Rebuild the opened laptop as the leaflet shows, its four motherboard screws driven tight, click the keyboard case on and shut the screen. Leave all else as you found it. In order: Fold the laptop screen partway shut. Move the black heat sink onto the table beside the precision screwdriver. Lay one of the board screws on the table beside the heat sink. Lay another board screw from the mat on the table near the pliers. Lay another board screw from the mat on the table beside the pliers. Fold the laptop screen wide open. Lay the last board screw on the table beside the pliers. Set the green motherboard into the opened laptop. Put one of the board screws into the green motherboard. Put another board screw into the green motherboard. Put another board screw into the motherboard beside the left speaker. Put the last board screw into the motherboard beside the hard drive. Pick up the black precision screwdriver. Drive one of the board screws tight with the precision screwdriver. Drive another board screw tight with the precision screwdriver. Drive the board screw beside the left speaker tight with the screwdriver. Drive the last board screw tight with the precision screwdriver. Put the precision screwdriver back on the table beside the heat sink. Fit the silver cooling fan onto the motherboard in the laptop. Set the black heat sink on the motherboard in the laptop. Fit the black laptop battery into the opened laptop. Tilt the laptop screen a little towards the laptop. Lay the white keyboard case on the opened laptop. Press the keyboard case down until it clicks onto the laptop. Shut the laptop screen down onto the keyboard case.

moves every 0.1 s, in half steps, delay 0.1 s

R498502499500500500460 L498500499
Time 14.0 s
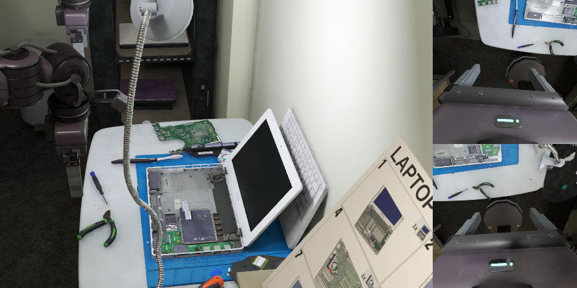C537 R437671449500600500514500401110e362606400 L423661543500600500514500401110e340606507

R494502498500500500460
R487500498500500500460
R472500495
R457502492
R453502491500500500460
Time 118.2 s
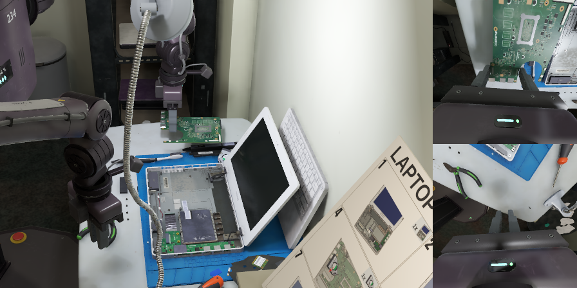C537 R445707441500600500567500426014e411604386 L475719562500600501500501400064e436624618

L515502468500534500500
L513500468500536500500
L513500468500536500500
L513500468498534498500
L513500468498534498500
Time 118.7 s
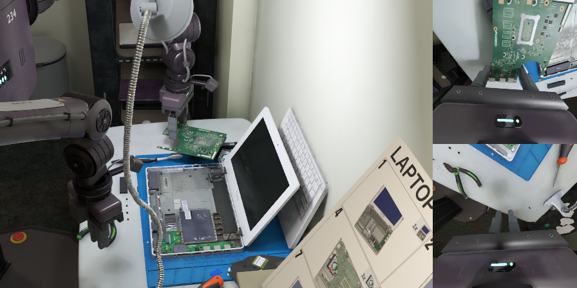C537 R445707441500600500567500426014e411604386 L479719553500600501466501406064e444623612

L513500468500534500500
L513500468500534500500
L513500466498536500500e525488470
L513500466498536500500
L513500468500534498500
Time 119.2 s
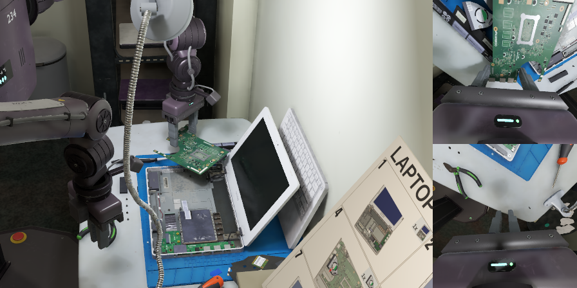C537 R445707441500600500567500426014e411604387 L482718544500600500436500423064e452622604

L515500470500534498500
L513500468500534500500
L513500468498534500500
L513500468498536500500
L513500468500536500500
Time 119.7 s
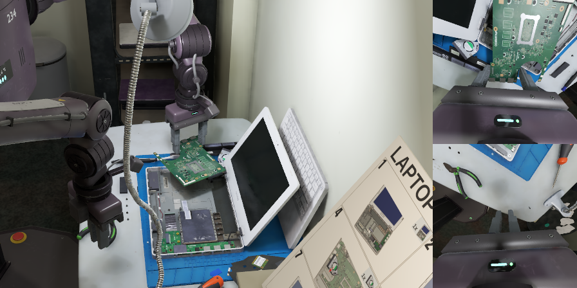C537 R445707441500600500567500426014e411604387 L487718533500600500413500452064e459621594

L511500468500534500500e519488462
L511502470498532500500e515488468
L511508474498528498500
L508516480500522498500
L506522488500516500500
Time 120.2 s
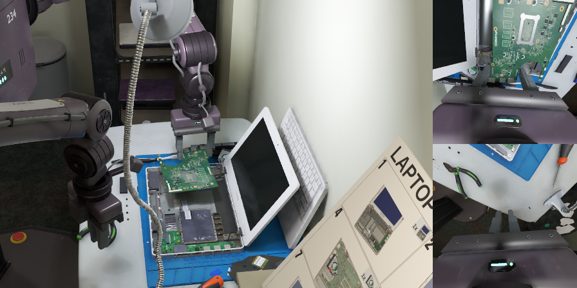C537 R445707441500600500567500426014e411604387 L490719525500600500402500478064e462620587

L502522492498510500500
L500518496498504500500
L498514500
hold
L500502502
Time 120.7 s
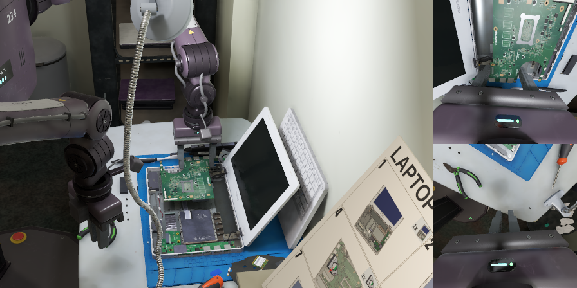C537 R445707441500600500567500426014e411604387 L491724523500600500401500487064e464622584

hold
hold
L498510502
L496520504
L496524504
L498520502
